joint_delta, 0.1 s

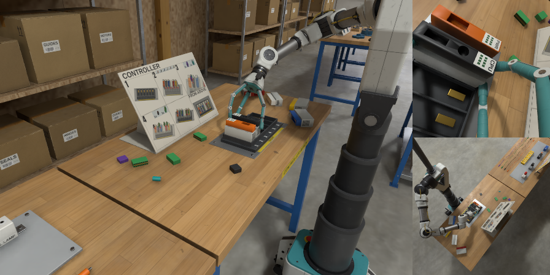R joints 70 47 -103 102 -70 28 -147, 443 56 931, 4 73 -68, 100 -3 2, 87, tips 0 -107 195, 18 13 200, -17 13 200. Torso joints 460. Base. Camera -15 967 1398, 48 -74 -48, -83 -55 2

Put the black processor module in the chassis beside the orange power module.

R491497499493497495493485t500530509i496480495m503480496 B500500500
